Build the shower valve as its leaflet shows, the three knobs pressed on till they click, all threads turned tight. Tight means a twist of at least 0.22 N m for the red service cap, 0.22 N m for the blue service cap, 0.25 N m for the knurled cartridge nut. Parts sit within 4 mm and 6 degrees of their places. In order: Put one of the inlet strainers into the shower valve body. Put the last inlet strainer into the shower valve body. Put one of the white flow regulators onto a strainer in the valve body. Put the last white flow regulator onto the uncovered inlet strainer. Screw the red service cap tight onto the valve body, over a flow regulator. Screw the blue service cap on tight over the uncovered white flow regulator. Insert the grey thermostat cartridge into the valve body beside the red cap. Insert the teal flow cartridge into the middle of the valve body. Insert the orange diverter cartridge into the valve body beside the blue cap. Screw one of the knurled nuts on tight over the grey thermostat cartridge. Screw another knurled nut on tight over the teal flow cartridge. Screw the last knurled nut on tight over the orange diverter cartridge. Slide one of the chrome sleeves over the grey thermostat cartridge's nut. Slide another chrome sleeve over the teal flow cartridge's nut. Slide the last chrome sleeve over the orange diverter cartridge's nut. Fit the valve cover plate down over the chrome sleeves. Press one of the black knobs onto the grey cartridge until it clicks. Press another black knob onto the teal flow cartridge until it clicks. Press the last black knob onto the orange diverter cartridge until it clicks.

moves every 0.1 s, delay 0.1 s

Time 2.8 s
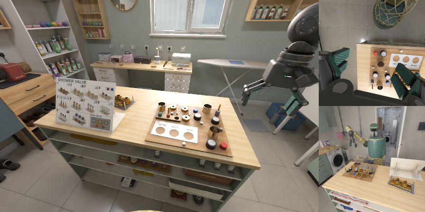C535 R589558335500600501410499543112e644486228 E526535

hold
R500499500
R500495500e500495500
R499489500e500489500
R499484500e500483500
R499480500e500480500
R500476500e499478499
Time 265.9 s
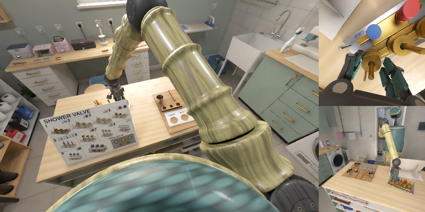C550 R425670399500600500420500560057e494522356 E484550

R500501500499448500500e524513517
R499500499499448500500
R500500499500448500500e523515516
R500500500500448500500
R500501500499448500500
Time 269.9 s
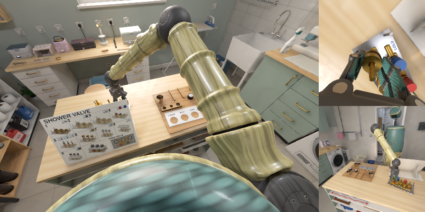C550 R425671399499600498426498433047e513535369 E484550

R500497500501552499500
R500497500501552499500
R500497500501552499500e475484483
R500497500501552499500
R500496500501552499500e474487482
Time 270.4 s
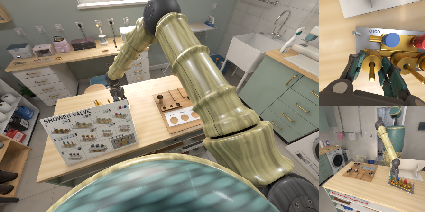C550 R426671399498600499403498524046e502527362 E484550

R499496501501553499500e473488481
R499496501500553499500e473489480
R499496501500552499500e473490479
R499495501500552499500e473492479
R499495501500552499500e474493479
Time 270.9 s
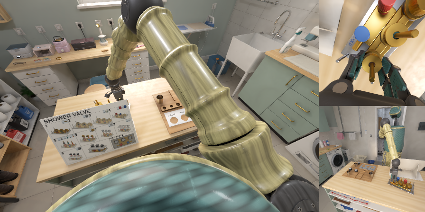C550 R426672398499600500465500594046e489521352 E484550

R499495501501552499500e474495479
R499495501501539500500e481496484
R499495501501518500500
hold
R499495502501500500500
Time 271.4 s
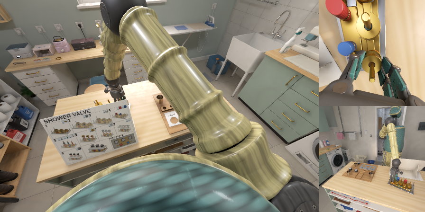C550 R426672398500600500529500596046e479520344 E484550

R499495502501500500510
hold
hold
hold
R500501499500499500500
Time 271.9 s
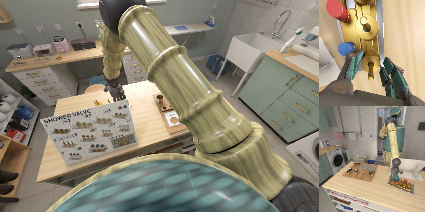C550 R425671399500600500530500596057e479519344 E484550

R500500499500485500500
R501500499499464500500
R501500500499450500500e525504520
R501501500500445500500
R500501500500445500500e527507521
